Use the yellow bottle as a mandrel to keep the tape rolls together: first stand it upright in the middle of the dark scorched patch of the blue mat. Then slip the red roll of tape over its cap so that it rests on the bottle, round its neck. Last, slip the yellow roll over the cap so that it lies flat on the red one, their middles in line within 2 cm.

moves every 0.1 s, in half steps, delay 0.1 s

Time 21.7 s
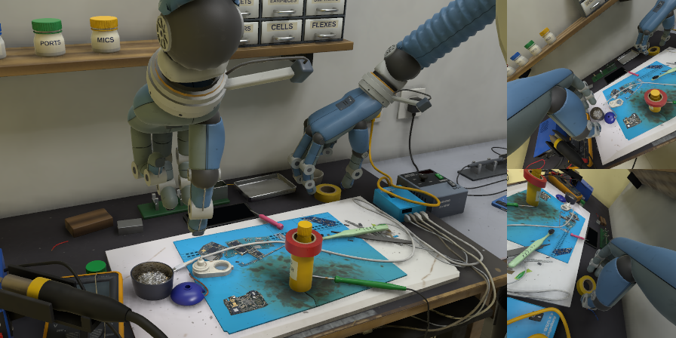C524 R546639530496600508403498477069t527527698i542622700m511622700r482565606e640502482 L476597420500600500542500409056t526466698i542384700m511384700r481435606e494425363

R503514499t500505500i500494500m500495500
R504508500t500504500i500494500m500495500
R504504500t499504500i500494500m500495500
Rt499504500i500494500m500495500
Rt500501500i500499500m500499500
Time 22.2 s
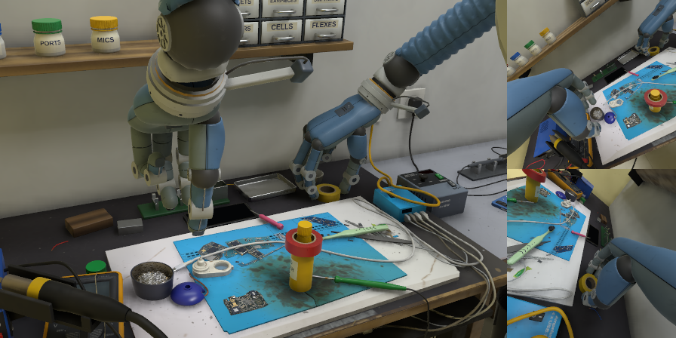C524 R545643530496600508403498478054t526533698i542613700m511614700r482565606e640506482 L476597419500600500542500409056t526466698i542384700m511384700r481435606e494425363

R503500497t501506499i499498499m500498499r500500498
R503500497t501510498i499496499m500497498r500500495
R504490495t501511498i499495499m500496498
R504476495t501511498i499493499m500494499r500500495
R507456494r500500495
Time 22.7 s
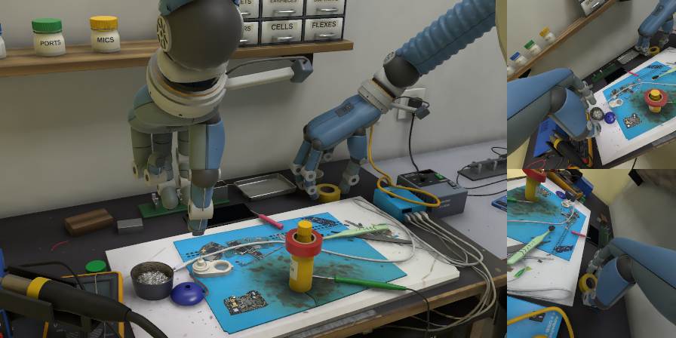C524 R546642530496600508403498478053t526534698i542613700m511613699r482565602e640506482 L476597420500600500542500409056t526466698i542384700m511384700r481435606e494425363

R506442496r500501495
R505444493r500501496
R505456493r500501496
R504474495r500501496
hold
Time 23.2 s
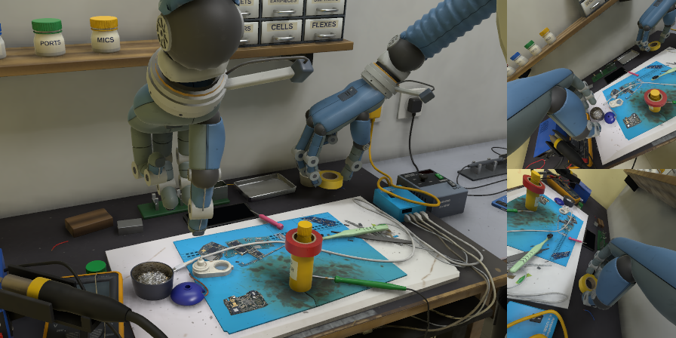C524 R546633529496600509403498478052t526534698i542612700m511613700r482566594e642497482 L477597419500600500542500409056t526466698i542384700m511384700r481435606e494425363

Rr500502497
R503496499
hold
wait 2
R500492489
R496486475
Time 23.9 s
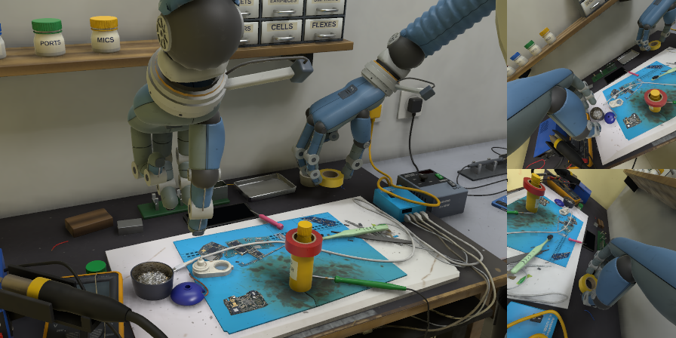C524 R546632529496600508403498478052t526534698i542612700m511613700r482568590e642496482 L476597420500600500542500409056t526466698i542384700m511384700r481435606e494425363

R491478456
R487470438
R480462416
R475454399
R471450387498498499500
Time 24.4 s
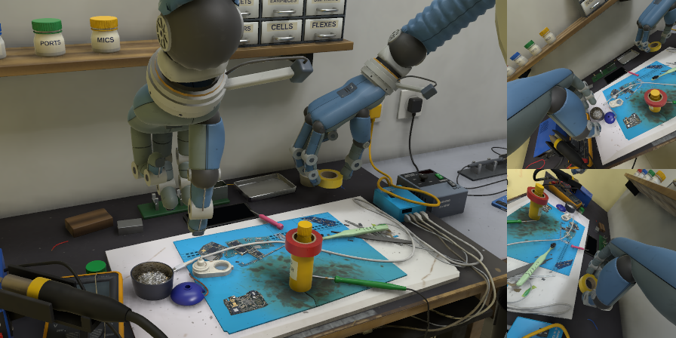C524 R544628520496600509402498478052t526534698i542612700m511613700r482568590e643488481 L476597420500600500542500409056t526466698i542384700m511384700r481435606e494425363

R471448383
R470448380
R472448381
R472448381
R472448381
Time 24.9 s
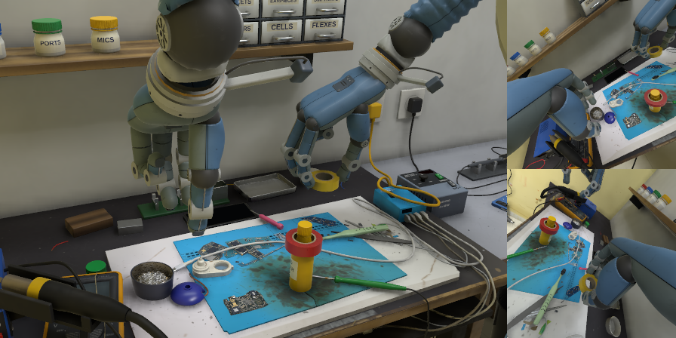C524 R537618495496600509402498478052t526534698i542612700m511613700r482568590e641473476 L476597419500600500542500409056t526466698i542384700m511384700r481435606e494425363

R470448380
R470450380
R468454379
R469464377
R469476376
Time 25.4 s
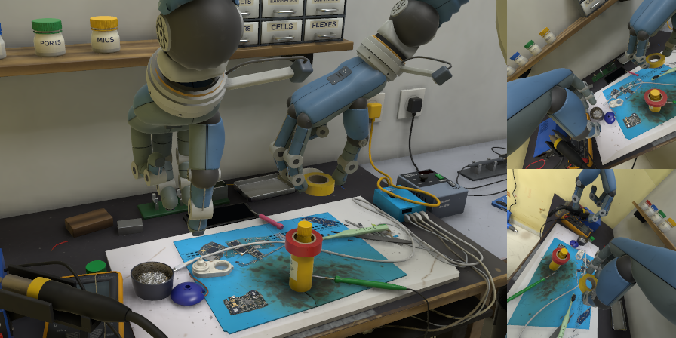C524 R530607470496600509402498478052t526534698i542612700m511613700r482568590e636460467 L476597419500600500542500409056t526466698i542384700m511384700r481435606e494425363

R472488379
R474496392
R478502409
R484502432
R490502452e482516498
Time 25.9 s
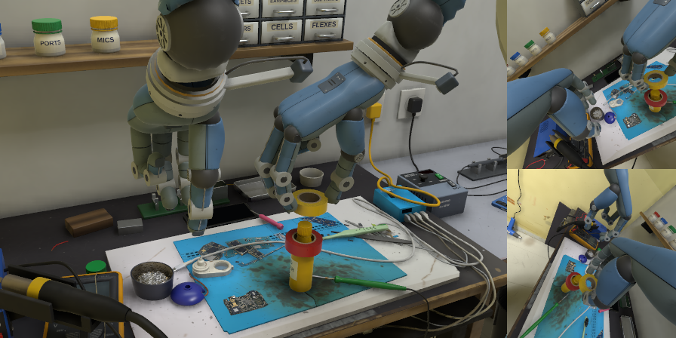C524 R524605445497600509403499478052t526534698i542612700m511613700r482568590e627456459 L476597419500600500542500409056t526466698i542384700m511384700r481435606e494425363

R496498475e490516503
R500498487e495514507
Re495508502
Rt502511499r500501500
hold
